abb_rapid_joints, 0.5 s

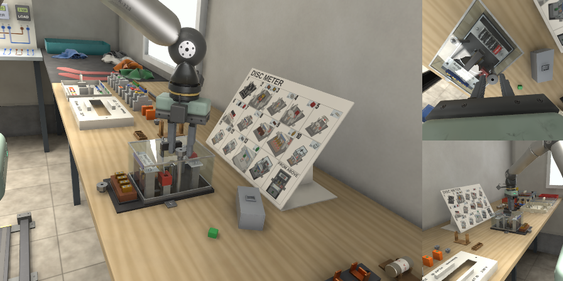R joints 35 28 7 95 -4 56 -76, 504 -263 128, 0 0 -100, 76 -65 0, 31. Torso joints 469. Base. Camera 229 -834 414, 49 79 -38, 87 -49 10
MoveAbsJ [34.9,28.1,7.2,95.5,-4.2,56.4,-76.0], vmax, fine, tool0;
g_MoveTo 30.7;
Set_torso [469.1];
Set_base [0.0,0.0,0.0];

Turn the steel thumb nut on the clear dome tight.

MoveAbsJ [44.4,29.2,20.0,95.4,-11.3,57.2,-128.7], vmax, fine, tool0;
Set_base [0.0,-0.2,0.0];
